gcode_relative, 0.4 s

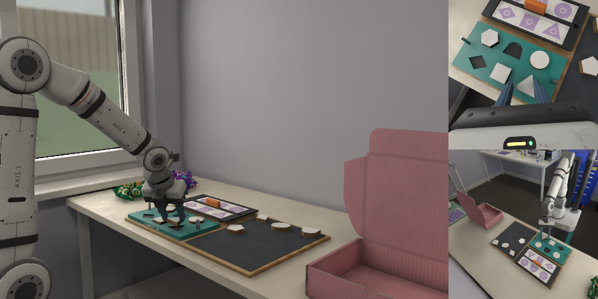R 517 45 55, 46 18 -87, 39 -92 1, 42. Camera -224 -756 417, 76 63 -16, 64 -77 -1

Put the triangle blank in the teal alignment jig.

G91 G1 X0.9 Y-1.1 Z-7.2 A0.0 B0.0 C0.0 S37.9
